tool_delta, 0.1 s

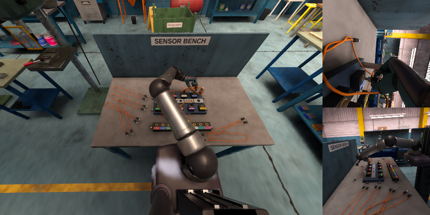R 272 658 590, 46 61 -65, 85 -10 51, 2, tips 15 36 125, 15 61 126, 6 45 63, -10 43 57, -22 42 51. Base. Head 0 57. Camera 763, 0 84 54, 100 0 0

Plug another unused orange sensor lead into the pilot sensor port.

R502499500499500501498t501509497i501490497m500500500r500500500l501499500 B500500500
